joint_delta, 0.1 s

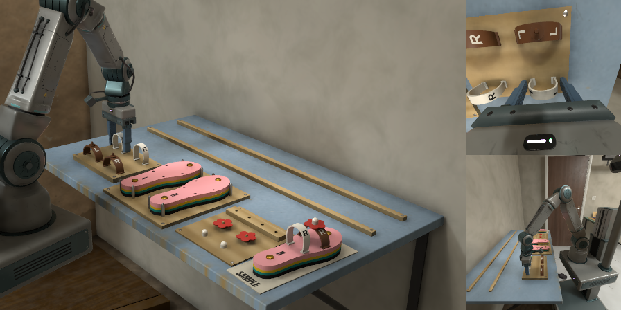R joints 8 21 25 117 -12 44 36, 479 94 35, 0 0 -100, 21 98 0, 68. Torso joints 394. Base. Camera -775 -1236 719, 75 55 -37, 60 -80 3

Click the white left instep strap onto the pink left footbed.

R497505497503496492504500
